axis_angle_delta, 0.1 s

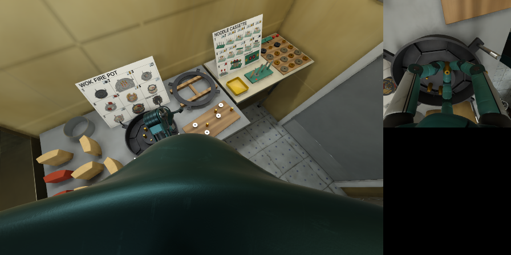R 408 128 109, 1 -1 -100, -99 12 -1, 11, tips 0 -14 151, 12 7 151, -11 6 150. Base. Camera 90 -1 802, 41 -1 -91, -2 -100 0

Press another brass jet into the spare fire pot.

position: -2.5 4.9 0.4; rotation: 0.06 0.06 1.00 8.0; gripper: 1.9; thumb: 0.0 2.5 -1.6; index: -3.1 -1.8 -2.5; middle: 3.0 -1.7 -2.4
base: 0.0 0.0 0.0
